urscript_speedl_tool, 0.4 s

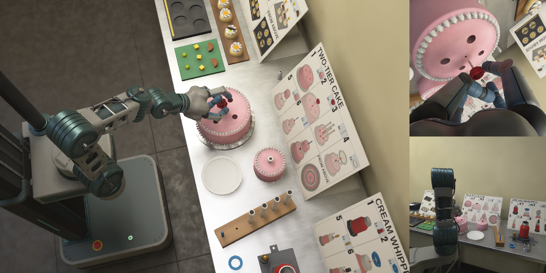R -42 1317 676, 67 67 31, 61 -74 28, 0, tips 0 28 121, 25 0 161, 0 39 158, -26 0 161. Base. Camera 2286, -6 92 39, 100 7 0

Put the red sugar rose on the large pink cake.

speedl(in_tool([0.000, -0.015, 0.017, 0.00, -0.02, -0.02]), a=5)
rq_move(255)
set_thumb([0.000, 0.000, 0.000])
set_index([0.000, 0.000, 0.000])
set_middle([0.000, 0.000, 0.000])
set_ring([0.000, 0.000, 0.000])
set_base([0.000, 0.000, 0.000])
